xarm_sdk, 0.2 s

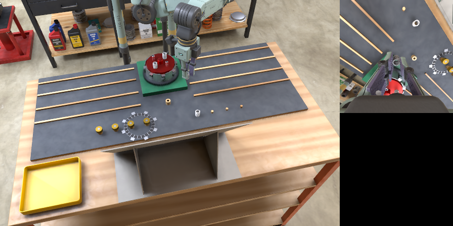R 663 87 143, 1 1 -100, 71 -70 0, 16. Base. Camera 1438 -110 926, -60 10 -79, 20 98 -3
arm.set_servo_cartesian([662.6, 87.5, 143.0, 179.9, -0.7, 45.2])
arm.set_gripper_position(113)
base.move(0.0, 0.0, 0.0)

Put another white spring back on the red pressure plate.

arm.set_servo_cartesian([615.4, 54.4, 163.1, 180.0, -0.1, 45.2])
arm.set_gripper_position(74)
base.move(-0.1, 0.0, 0.0)
